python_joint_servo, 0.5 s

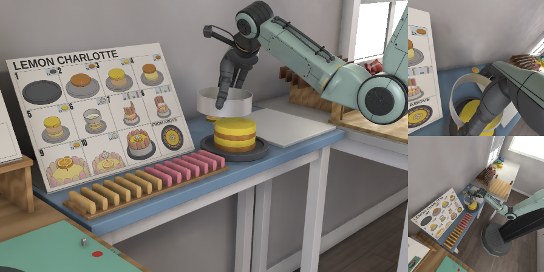R joints 36 11 107 -25 -86 58, 496 -387 135, 25 -3 -97, -9 -100 1, 115, tips 20 -25 140, 27 137 142, 5 137 143, -16 133 142. Torso joints 723. Base. Camera 548 978 486, -1 -95 -32, -100 0 2
arm.servo_j([0.631, 0.191, 1.868, -0.431, -1.502, 1.019])
arm.gripper.move(0.115)
arm.move_thumb(0.020, -0.025, 0.140)
arm.move_index(0.027, 0.137, 0.142)
arm.move_middle(0.005, 0.137, 0.143)
arm.move_ring(-0.016, 0.133, 0.142)
torso.move(0.723)
base.move(0.000, 0.000, 0.000)

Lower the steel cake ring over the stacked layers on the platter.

arm.servo_j([0.611, 0.081, 1.965, -0.436, -1.502, 1.049])
arm.move_thumb(0.018, -0.019, 0.142)
arm.move_index(0.026, 0.126, 0.146)
arm.move_middle(0.005, 0.132, 0.144)
arm.move_ring(-0.015, 0.130, 0.143)
